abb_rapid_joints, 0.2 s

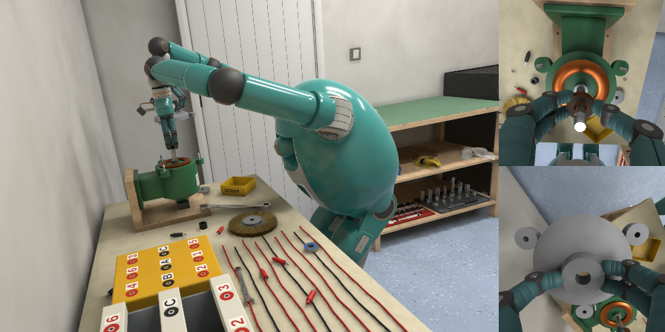R joints 143 73 -85 85 116 -108 -105, 512 -239 1108, 0 -1 -100, -88 48 0, 38, tips 0 -28 130, 12 28 131, -12 27 131. L joints 137 40 -79 71 -69 100 -26, 538 7 1038, -1 0 -100, 1 -100 0, 22, tips 0 20 144, 12 -18 146, -12 -21 146. Torso joints 376. Base. Camera 578 1176 1282, -23 -93 -29, -96 27 -12
T_ROB_R: MoveAbsJ [143.2,72.8,-84.7,85.2,116.0,-108.3,-105.0], vmax, fine, tool0;
T_ROB_R: g_MoveTo 38.1;
T_ROB_R: Set_thumb [0.0,-27.9,129.8];
T_ROB_R: Set_index [11.5,27.7,130.9];
T_ROB_R: Set_middle [-11.5,26.9,130.8];
T_ROB_L: MoveAbsJ [136.8,39.6,-78.7,71.3,-69.0,100.2,-26.0], vmax, fine, tool0;
T_ROB_L: g_MoveTo 22.3;
T_ROB_L: Set_thumb [0.0,19.9,144.0];
T_ROB_L: Set_index [11.5,-18.0,145.8];
T_ROB_L: Set_middle [-11.5,-21.0,146.2];
Set_torso [376.2];
Set_base [0.0,0.0,0.0];

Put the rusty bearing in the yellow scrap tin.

T_ROB_R: MoveAbsJ [143.4,72.8,-84.6,85.1,116.1,-108.5,-105.0], vmax, fine, tool0;
T_ROB_R: g_MoveTo 23.6;
T_ROB_R: Set_thumb [0.0,-11.0,120.4];
T_ROB_R: Set_index [11.5,12.2,125.0];
T_ROB_R: Set_middle [-11.5,12.5,124.9];
T_ROB_L: MoveAbsJ [137.2,39.4,-78.6,70.8,-68.8,100.7,-26.2], vmax, fine, tool0;
T_ROB_L: g_MoveTo 7.5;
T_ROB_L: Set_thumb [0.0,-14.8,124.2];
T_ROB_L: Set_index [11.5,9.7,132.2];
T_ROB_L: Set_middle [-11.5,11.0,131.2];
